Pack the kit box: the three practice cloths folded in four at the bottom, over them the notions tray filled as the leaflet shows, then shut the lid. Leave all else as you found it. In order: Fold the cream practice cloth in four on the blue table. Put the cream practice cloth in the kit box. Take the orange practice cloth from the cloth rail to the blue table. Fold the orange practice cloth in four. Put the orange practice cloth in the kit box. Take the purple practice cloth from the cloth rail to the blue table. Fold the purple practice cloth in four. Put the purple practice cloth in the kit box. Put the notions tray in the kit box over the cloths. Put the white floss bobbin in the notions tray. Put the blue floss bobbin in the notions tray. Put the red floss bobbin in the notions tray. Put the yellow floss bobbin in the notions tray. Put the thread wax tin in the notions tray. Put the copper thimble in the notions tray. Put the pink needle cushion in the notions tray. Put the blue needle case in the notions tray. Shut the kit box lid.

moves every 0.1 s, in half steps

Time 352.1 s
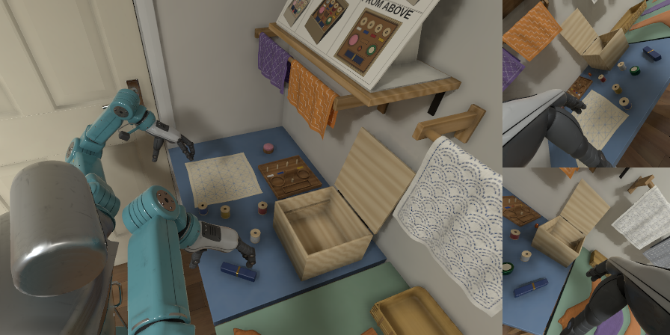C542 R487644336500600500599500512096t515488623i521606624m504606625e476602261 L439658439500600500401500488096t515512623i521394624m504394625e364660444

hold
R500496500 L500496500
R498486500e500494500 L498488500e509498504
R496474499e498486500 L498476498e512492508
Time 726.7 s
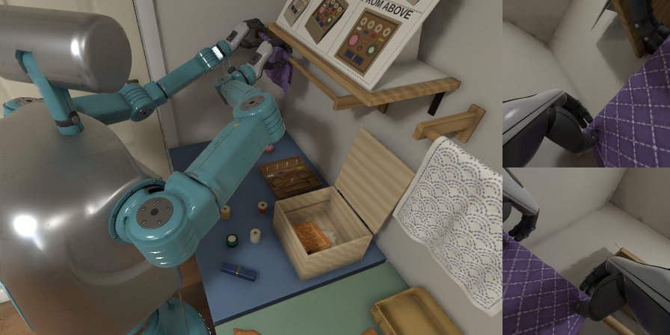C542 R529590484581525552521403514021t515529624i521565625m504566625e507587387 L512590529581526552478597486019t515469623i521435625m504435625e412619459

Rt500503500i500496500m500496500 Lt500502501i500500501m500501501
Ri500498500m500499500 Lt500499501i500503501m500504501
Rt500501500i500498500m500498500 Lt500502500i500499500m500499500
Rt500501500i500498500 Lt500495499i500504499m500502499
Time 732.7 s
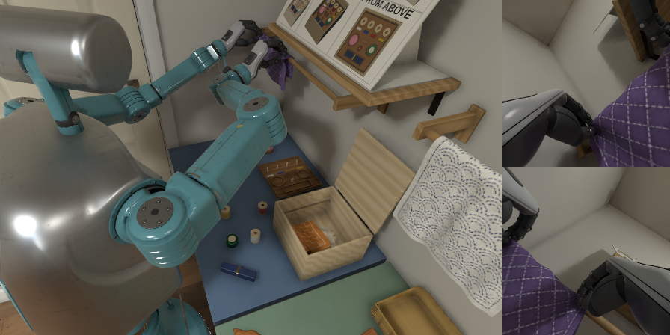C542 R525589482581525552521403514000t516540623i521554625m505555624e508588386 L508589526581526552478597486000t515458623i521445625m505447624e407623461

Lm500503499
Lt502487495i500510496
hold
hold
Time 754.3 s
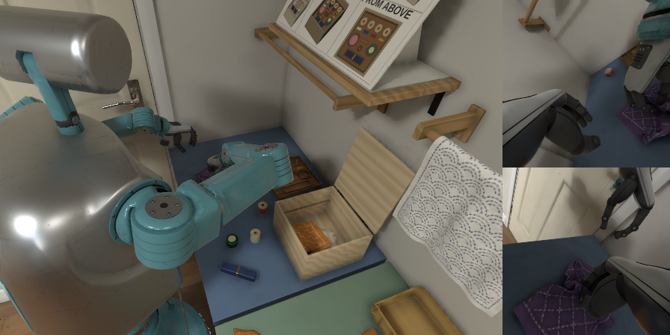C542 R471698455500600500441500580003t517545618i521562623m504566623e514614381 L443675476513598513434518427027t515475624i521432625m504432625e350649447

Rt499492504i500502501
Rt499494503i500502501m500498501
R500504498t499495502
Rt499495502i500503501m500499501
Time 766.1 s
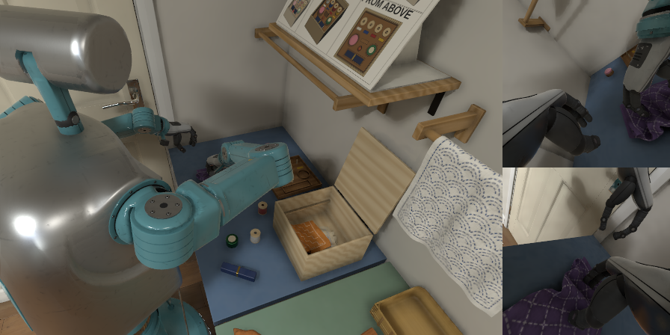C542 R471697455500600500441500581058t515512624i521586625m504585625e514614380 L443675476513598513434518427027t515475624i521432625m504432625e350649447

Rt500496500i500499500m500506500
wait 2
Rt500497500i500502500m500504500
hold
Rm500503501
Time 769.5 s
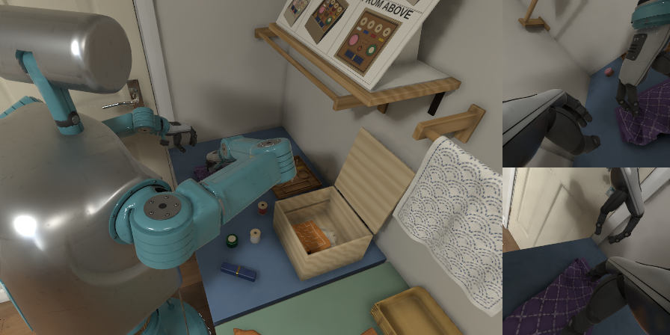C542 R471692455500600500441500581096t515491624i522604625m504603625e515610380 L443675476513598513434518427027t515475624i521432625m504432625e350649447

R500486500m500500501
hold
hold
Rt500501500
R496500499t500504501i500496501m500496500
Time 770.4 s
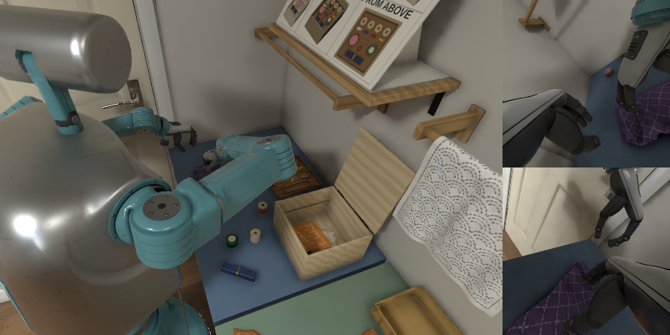C542 R468691454500600500444500583079t515501625i521594626m504594625e515609381 L443675476513598513434518427027t515475624i521432625m504432625e350649447

R478504494500506502500t500503500i500495500m500495500e497504503
R480508494500506500500t500505499i500492499m500489500e496510501
R483512496500508500500t500503499i500493499m500488500e494514501
R487518497t500507499i500490500m500488500
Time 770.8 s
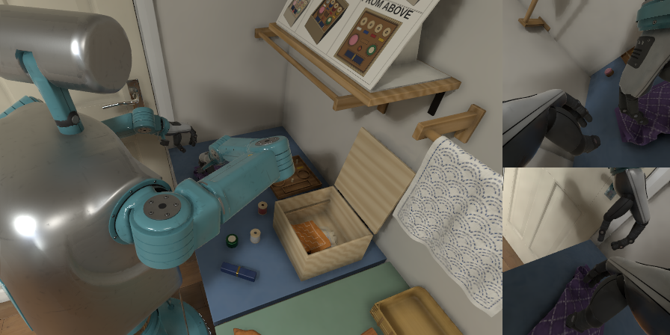C542 R464693453499600500448500586061t515508625i521585625m504584625e514610381 L443675476513598513434518427027t515475624i521432625m504432625e350649447

R494520499t500508499i500488500m500488500
R498518500t500510500i500495500m500495500
R498512498t500503500i500494500m500495500
R500506500t500503500
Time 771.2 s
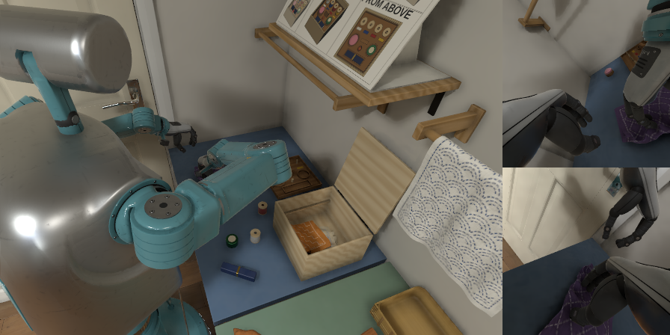C542 R463696453499600500449500586042t515518625i521575626m504574625e513613381 L443675476512598513434518427027t515475624i521432625m504432625e350649447

R500502500i500498500m500499500
Rt501518496i500489497m500494498
Rt502530492i499481495m500490497
Rt502525493m500490498
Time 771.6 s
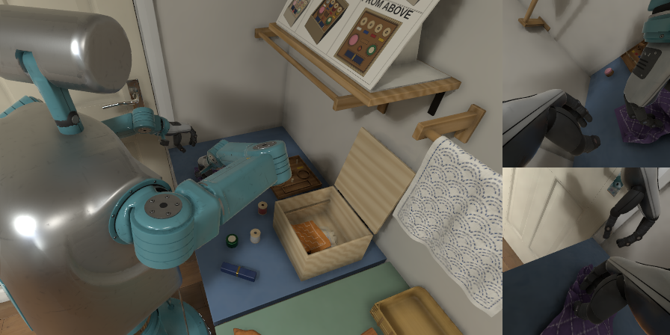C542 R463696453499600500449500586016t516534621i521562623m504567624e513613381 L443675476513598513434518427027t515475624i521432625m504432625e350649447

Rt501508498i500494499
Rt499496503i500501502m500497501
Rt499492504i500502502m500499501
Rt499492503i500503501
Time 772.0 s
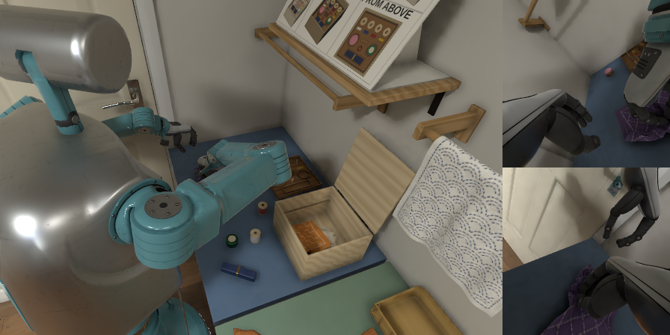C542 R463696453499600500449500586005t516540621i520558623m504561624e513613381 L443675476513598513434518427027t515475624i521432625m504432625e350649447

R500504500t499494502i501502501m500499501
R500506500t500496502
R500508500t500497501i500501501
R500506500t500498501
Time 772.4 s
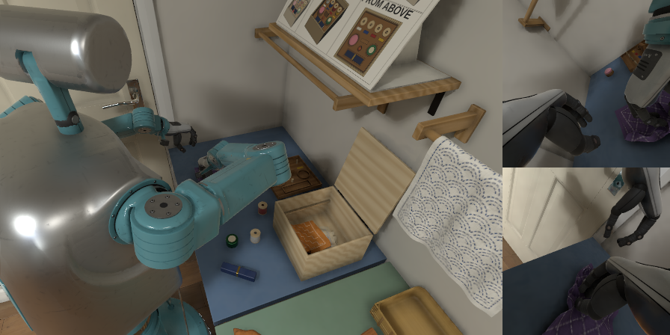C542 R463697453499600500449500586012t515533623i521560624m504560625e513614381 L443675476513598513434518427027t515475624i521432625m504432625e350649447

hold
R500504500t500498501
R500506500
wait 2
Ri500501500
Rt500495501i500504501m500504501
Rt500492501i500508501m500508501
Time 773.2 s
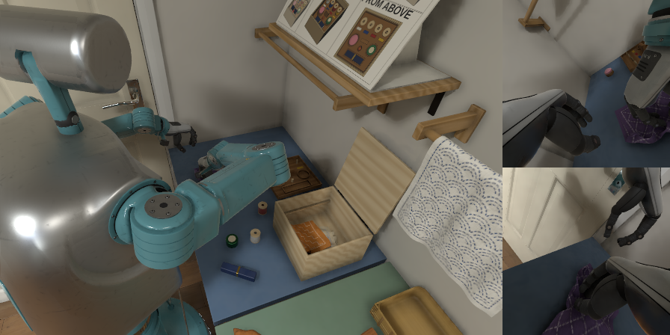C542 R463697453499600500449500586013t515533624i521561625m504561625e512614382 L443675476513598513434518427027t515475624i521432625m504432625e350649447

Rt500491501i500509501m500509501
Rt500491500i501508500m500508500
Rt500492500i501507500m500506500
Rt500492500i501507500m500505500
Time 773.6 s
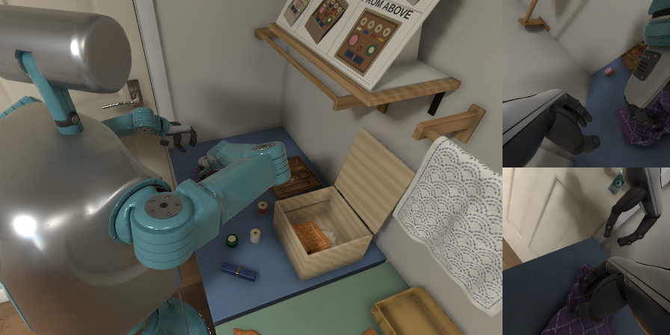C542 R463697453499600500449500586027t515526624i521567624m504569625e512614382 L443675476513598513434518427027t515475624i521432625m504432625e350649447

R500506498t500493501i500507501m500504501
R500508498t500499501i500503501m500502501
Rt501515497i499492499m500496499
R500508498t503529491i499483495m500491497
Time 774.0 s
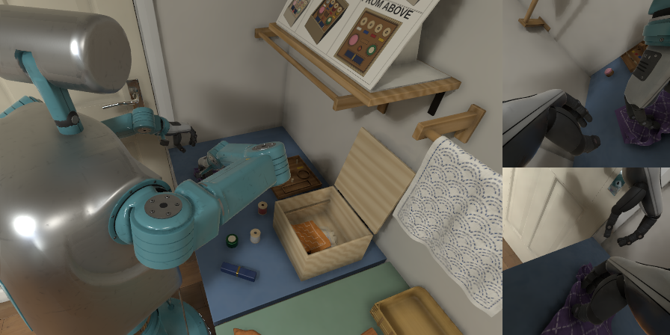C542 R463697453499600500449500586029t515526624i521569625m504570625e512614382 L443675476513598513434518427027t515475624i521432625m504432625e350649447

Rt504535486i499478493m500488496
Rt503525489i500483494m500489497
Rt502514494i500488496m500494499
R500504500t502508497i500489497
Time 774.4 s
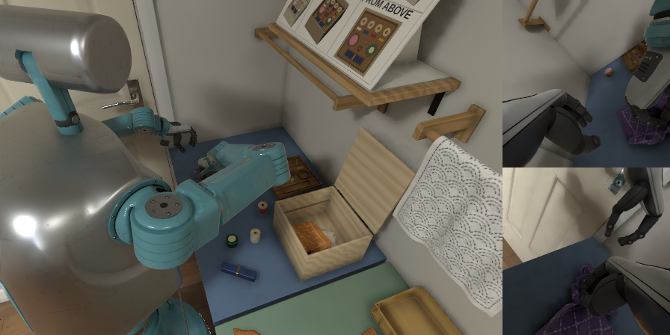C542 R463698453499600500449500586000t516548618i521558623m504558622e512614381 L443675476513598513434518427027t515475624i521432625m504432625e350649447

R500506500t501503500i499492498m500499501
Rt500498502i499496500m500501502
R500508498500500498500t500495503i500498500m500502502
Ri500499500
Rt500493503i500502501m500502501
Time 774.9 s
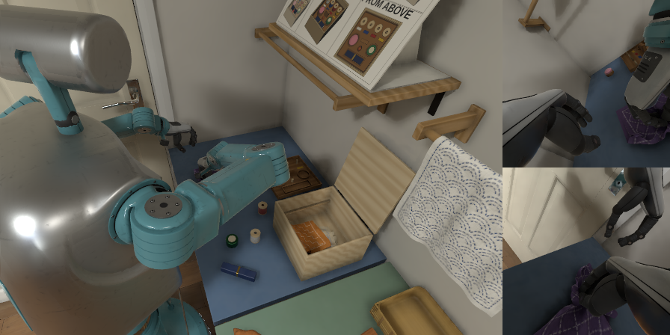C542 R463698453500600500449499586000t515544621i521557623m504558623e512614382 L443675476513598513434518427027t515475624i521432625m504432625e350649447

Rt500489504i500505502m500504502
Rt500488503i500506502m500505502
Rt500488502i500507502m500505502
R502508498t499489502i500507502
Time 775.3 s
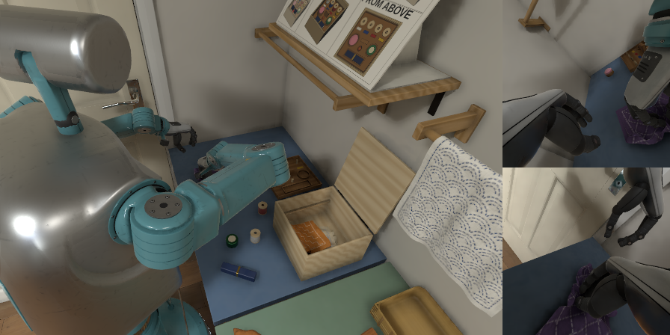C542 R463698453500600501449499586009t516536623i521559624m504561624e512614382 L443675476513598513434518427027t515475624i521432625m504432625e350649447

Rt499492502i501505502m500501502
Rt500500501i500501501m500501501
R502508498t501510498i500495499m500498499
Rt501516495i500491497m500495498
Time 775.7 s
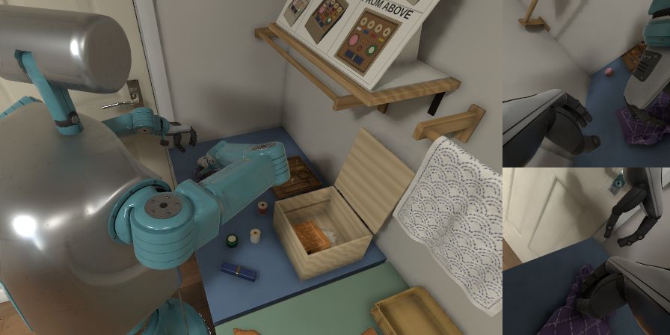C542 R463697453500600500449500586011t515535624i521560625m504561625e512614382 L443675476513598513434518427027t515475624i521432625m504432625e350649447

Rt502520492i499488495m500493497
R502506498t502518492i499488495m500493497
Rt503519490i499486494m500493497
R502506498t504522488i500484493m500493497
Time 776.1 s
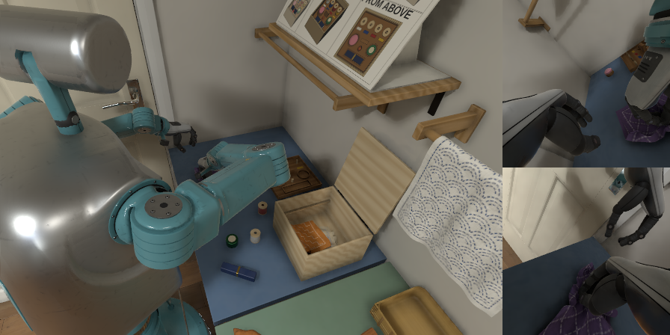C542 R463698453500600500449500586000t515547620i520554623m504555622e512614382 L443675476513598513434518427027t515475624i521432625m504432625e350649447

Rt504522488i500483492m500493497
R500508498t505519490m500495499
Rt505516492i499485493m501496499
Rt503487505i504502502m501504503
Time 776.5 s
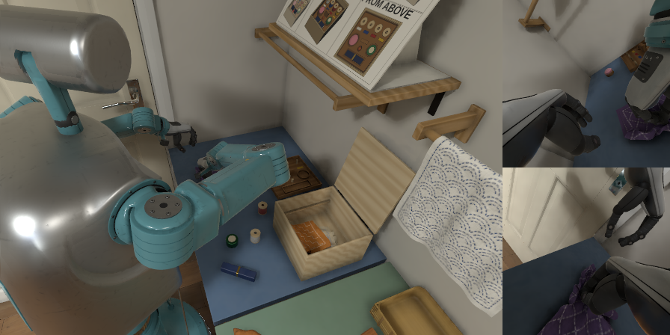C542 R463698453500600500449500586000t513549619i518554623m504553622e512614382 L443675476513598513434518427027t515475624i521432625m504432625e350649447

R502508500t503497503i503500500m500502502
Rt503507499i500494498m500499500
Rt504521491i499488494m500494497
Rt506528484i499482491m501491495
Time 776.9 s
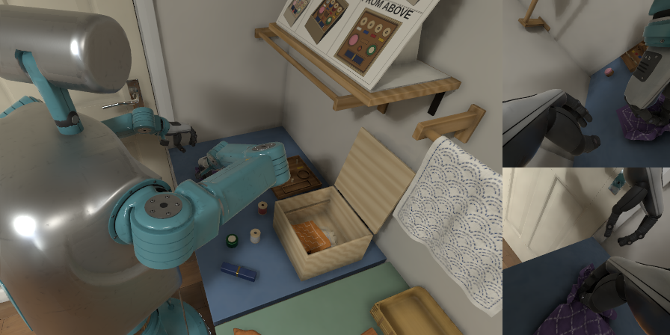C542 R463698453500600500449499586000t513547621i520554623m504554624e512614382 L443675476513598513434518427027t515475624i521432625m504432625e350649447

Rt506527484i499481491
hold
Rm500491496
hold
Rm500490495
Rt502491504i499505502m500502502
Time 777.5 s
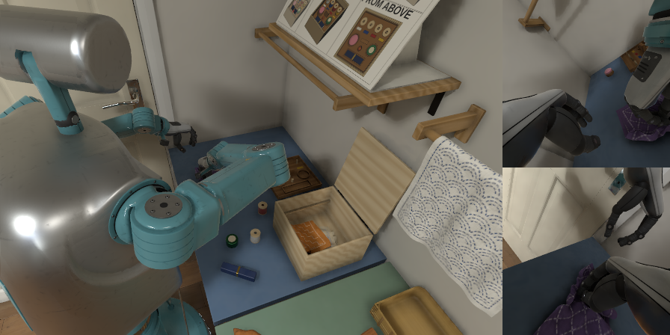C542 R463698453500600501449499586000t513549620i522552623m504553624e512614382 L443675476513598513434518427027t515475624i521432625m504432625e350649447

R500500500500500500500t502495504i499501502m500498502
Ri500500502
Rt502501501i500497501m500496500
Rt501503501i500495500m500495500
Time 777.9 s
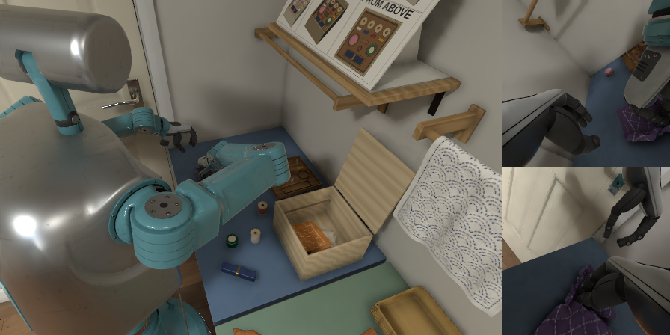C542 R463697453500600501449499586000t514544625i521552626m504551626e512614381 L443675476513598513434518427027t515475624i521432625m504432625e350649447

Ri500494499m500495500
Rt502512495i499490496m500495497
Rt504529487i497479491m501489494
Rt507541477i496472485m501485491
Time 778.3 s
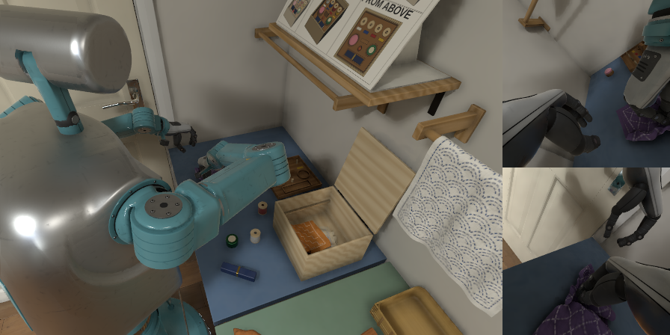C542 R463697453500600501449499586000t514546624i522549625m505549625e512614382 L443675476513598513434518427027t515475624i521432625m504432625e350649447

Rt507539479
R500506500
Rt507537479
R502508498
hold
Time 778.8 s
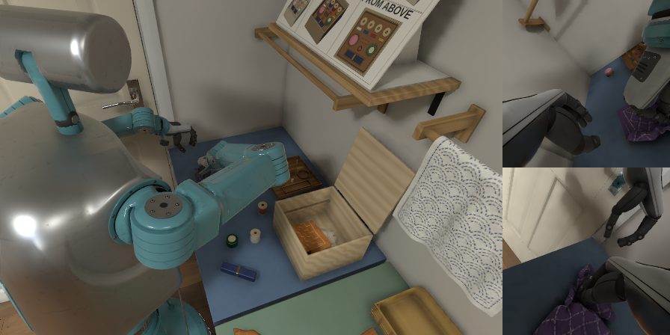C542 R463697454500600501449499586000t513548624i522548625m505548625e512614382 L443675476513598513434518427027t515475624i521432625m504432625e350649447

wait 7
R502502498
R503496495
R503488495498500500500
R503478497
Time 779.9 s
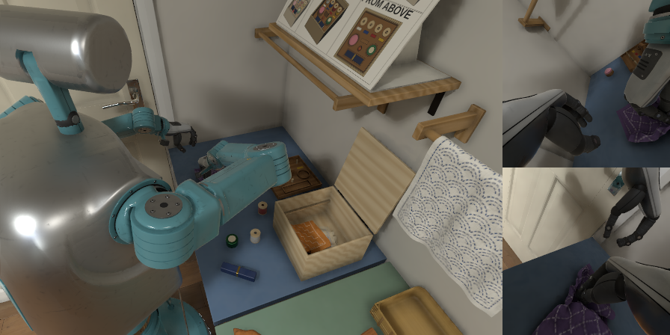C542 R463696453500600500449500586000t513548624i522548625m505548625e513613381 L443675476513598513434518427027t515475624i521432625m504432625e350649447

R502474500
R502474500498502500500
R502474502
R505476503
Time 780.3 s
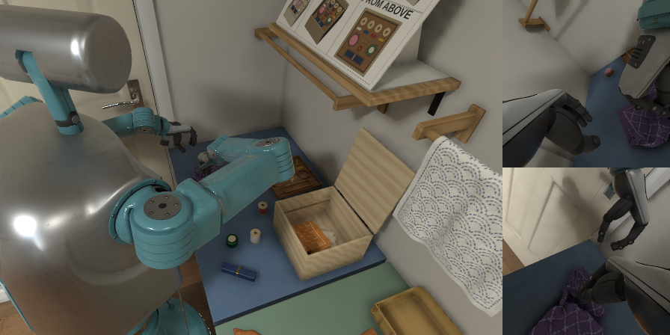C542 R464691453500600499450500587000t513548624i522548625m505548625e515610381 L443675476513598513434518427027t515475624i521432625m504432625e350649447

R502480502t502498500i499501500m500501500
R502486502t502495501i499503501m500502500
Rt502496500i499501500
Rt502502499i499496499m500499499
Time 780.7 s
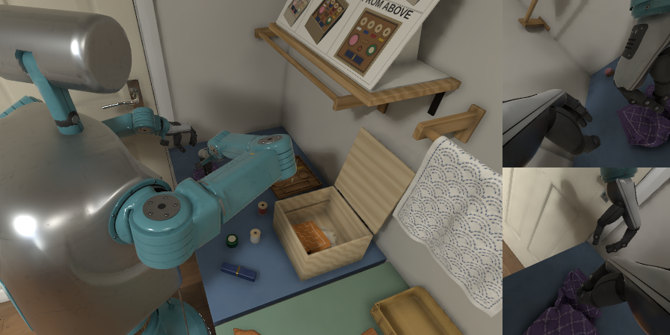C542 R464688453500600499450500586000t514544625i521552626m504550626e515608381 L443675476513598513434518427027t515475624i521432625m504432625e350649447

Rt502507497i499494497m500498498
Rt502508496i500493497
Rt501504498i500497498m500499499
Rt501501499i500498499m499500500
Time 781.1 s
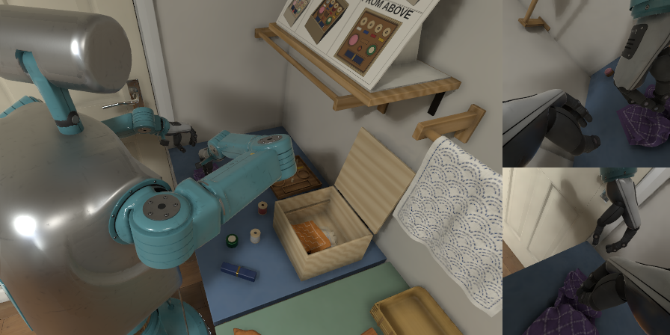C542 R464688453500600499450500586000t514545623i522551625m504550625e515608381 L443675476513598513434518427027t515475624i521432625m504432625e350649447

R502498500t501500500i500499500
R504494501500498500500t501496500i500502501m500504501
R509490502502496500500t501492501i500506501m499507501
R515488503502496500500t500486501i501514502m499511501
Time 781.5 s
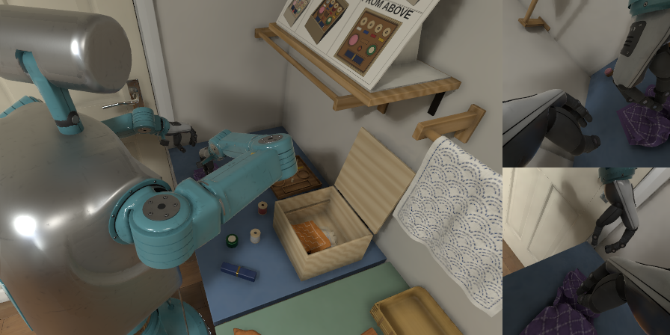C542 R465687453500600500449500586000t514541624i522554626m503554626e516607380 L443675476513598513434518427027t515475624i521432625m504432625e350649447

R517488503502496500500t500493500i500506499m500505500
R519490504500494500500t500492500i500507499m501507500
R519492504500494500500t501497500i499501499m501503500
R521494502500494500500t501493500i499507500m501507500
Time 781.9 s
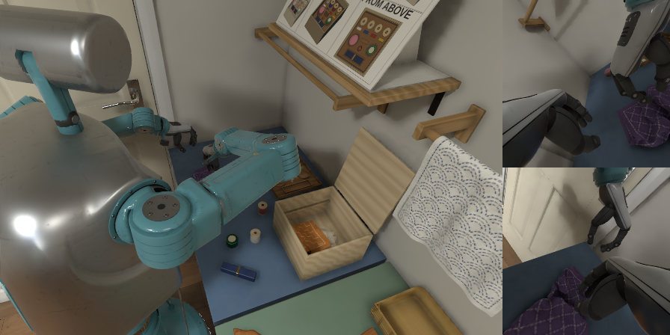C542 R469684454500600500445500584017t514531624i522563626m504563626e518607379 L443675476513598513434518427027t515475624i521432625m504432625e350649447

R518496500t501496500i499504500m500504500e505496497
R516498501500498500500t501492501i500508500m500508500
R509498502500498498500t500489501i500511500m500511500
R504500501
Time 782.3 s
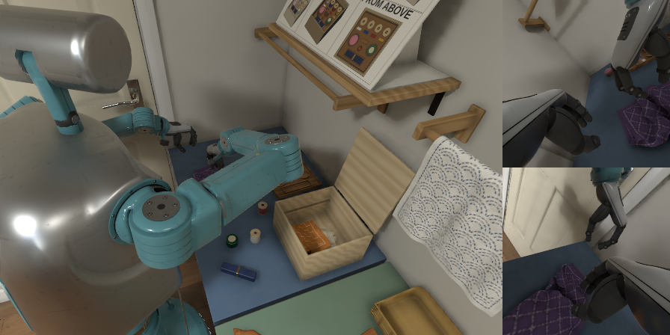C542 R472684454500600500444500583035t515522625i521572626m504572626e519606378 L443675476513598513434518427027t515475624i521432625m504432625e350649447

Rt500494500
hold
hold
R500504500t500501500i500498500m500499500
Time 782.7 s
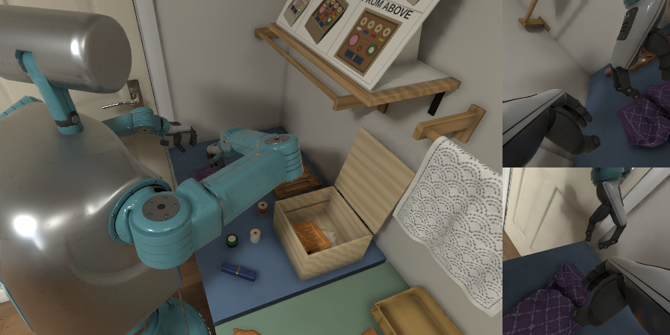C542 R472684454501600500443500582046t515516625i521577626m504577626e519606378 L443675476513598513434518427027t515475624i521432625m504432625e350649447

R500508498500498502500t500505500i500496500m500496500
R498512498t500507499i500497499m500498499
R500514500t501515497i500492498m500495498
R498514500t500501500i500499500m500499500
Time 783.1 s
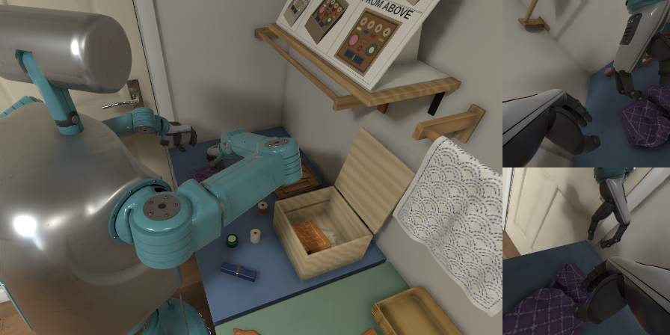C542 R472686454500600500443500582029t516527623i521571624m504572624e518608378 L443675476513598513434518427027t515475624i521432625m504432625e350649447

R500514498500498500500t501510498i500492499m500495499
R500516498t499496501i500501501m500500501
R500516500t500504500i500497500m500498500
R498514500t499494501i500502501m500500501
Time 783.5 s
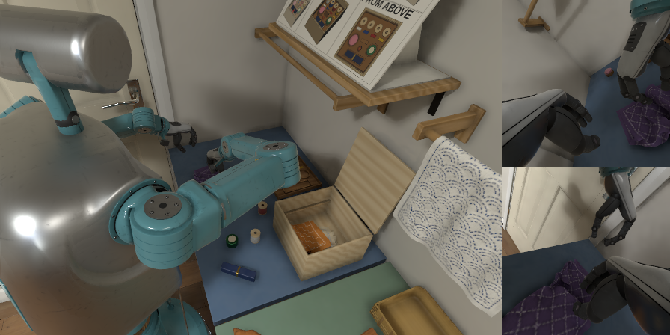C542 R472690454500600500442500581027t515528624i521569625m504571625e518611378 L443675476512598513434518427027t515475624i521432625m504432625e350649447

R500514500
R500516500
R500516500
R500514500
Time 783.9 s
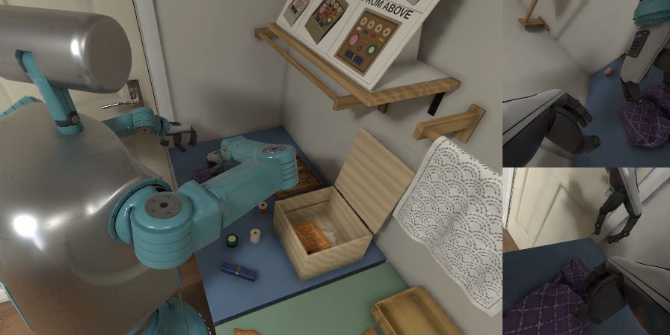C542 R472693454500600500442500581032t515523624i521570626m504571625e517613378 L443675476512598513434518427027t515475624i521432625m504432625e350649447

R500514500
R500514500
R500514500
R500512500
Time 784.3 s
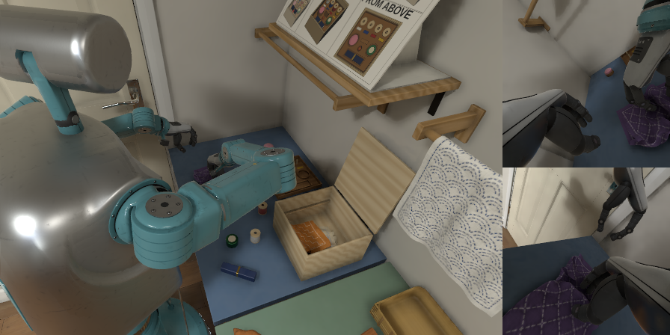C542 R472696454500600500442500581032t515523624i521570626m504571625e516615378 L443675476513598513434518427027t515475624i521432625m504432625e350649447

R500508500
R500504500
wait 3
R500502500
R500504500
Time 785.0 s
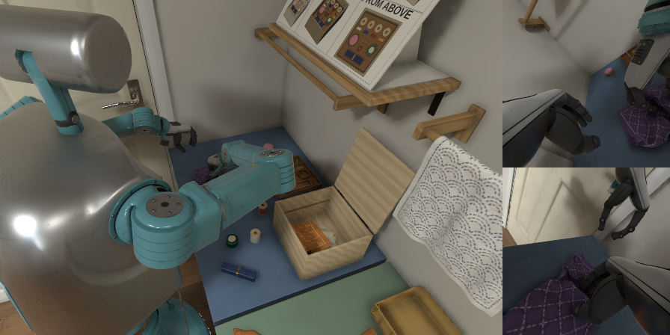C542 R472697454500600500442500581032t515523624i521570626m504570625e516616378 L443675476513598513434518427027t515475624i521432625m504432625e350649447

hold
R500504500
hold
R500504500
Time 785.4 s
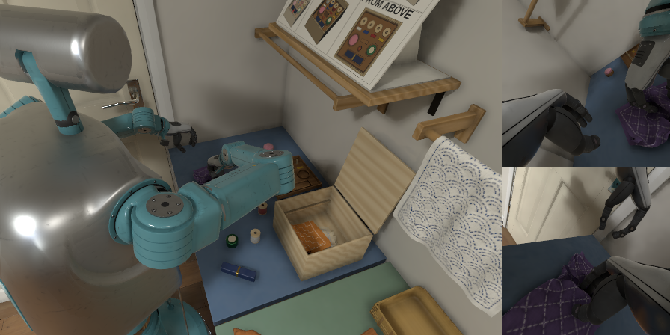C542 R472697454500600500442500581032t515523624i521570626m504570625e516617378 L443675476513598513434518427027t515475624i521432625m504432625e350649447

R500504500
Ri500501500
R500506500
hold
Rt501500500
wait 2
Rt501504500i500497500m500499500
Rt501514497i499491498m500496499
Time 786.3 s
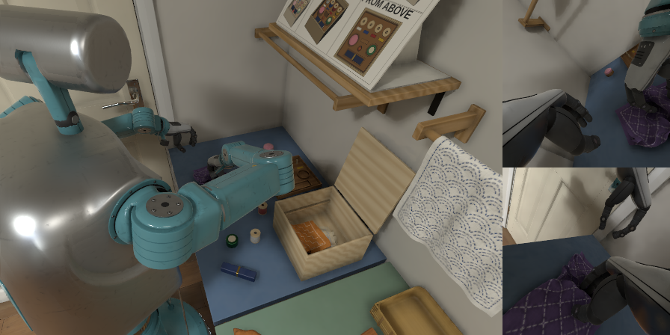C542 R472697454500600501442499581031t515523624i521569625m504570625e516617378 L443675476513598513434518427027t515475624i521432625m504432625e350649447

Rt502524494i499485496m500492498
R500504498t502521494i499486496m500492498
Rt501515495i500489497m500493498
R500504500t500504499i500496499m500496500
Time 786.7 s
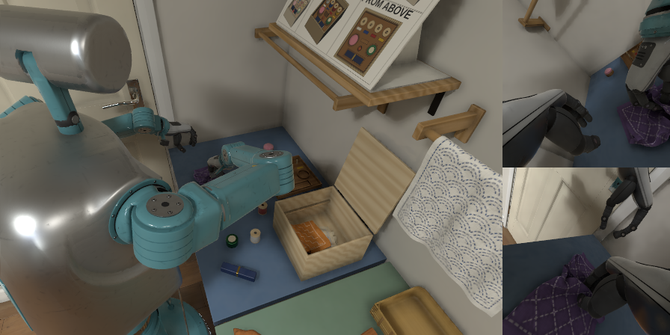C542 R472698454500600500442500581001t516542620i520557623m504561623e516617378 L443675476513598513434518427027t515475624i521432625m504432625e350649447

Rt500500501i500498500m500499501
R500504500t500497502i500499501
Rt499495502i500500501
R502506500m500500501
Rt499496501i500502501m500501501
R502508498t499494502i500505502m500503502
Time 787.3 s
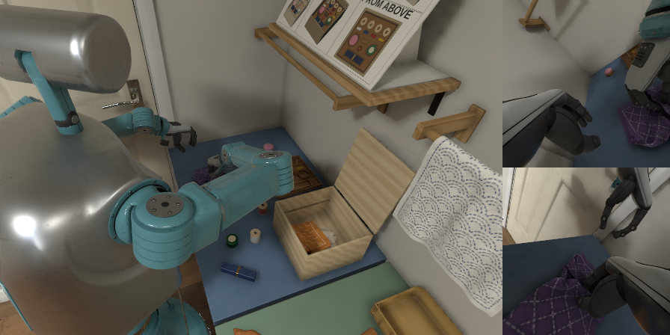C542 R472698454500600501442499581004t516539622i520556624m504559624e515617378 L443675476513598513434518427027t515475624i521432625m504432625e350649447

Rt499492503i501508502m500505502
R502508498t499491502
R502508498t500491502i501508501m500505501
R502508498498500500500t500491502i500506501m500505501
